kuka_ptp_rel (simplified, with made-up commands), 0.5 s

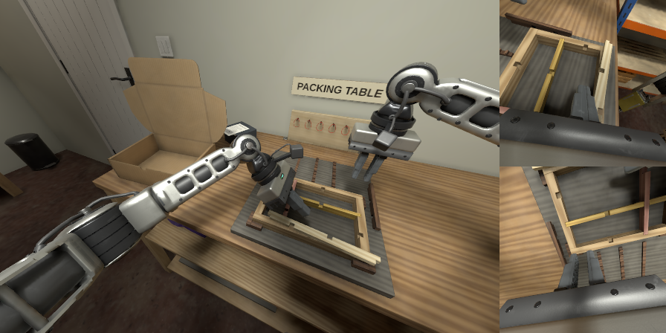R joints 83 76 -68 112 -86 104 -108, 377 -360 140, 0 0 -100, 60 80 0, 16. L joints 64 -4 -67 74 -82 76 -57, 347 -201 77, -44 -62 -65, -81 58 0, 0. Torso joints 346. Base. Camera 125 -18 412, 77 -17 -61, -21 -98 0

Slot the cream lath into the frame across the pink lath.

R: GRIP(15.4)
L: PTP_REL {A1 2.69, A2 1.04, A3 1.16, A4 5.06, A5 1.94, A6 2.79, A7 3.32}
L: GRIP(34.2)
